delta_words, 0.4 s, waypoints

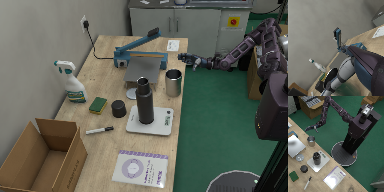R 147 844 1053, -90 0 -44, -44 0 90, 81, tips 13 -31 89, 18 110 90, 3 111 90, -11 111 87, -26 105 69. Camera 1916, -5 71 70, 100 7 0

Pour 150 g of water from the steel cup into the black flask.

R left 6 down 18 near 2 tipaway 0t500504504i500494504m500496503r500495504l501498503
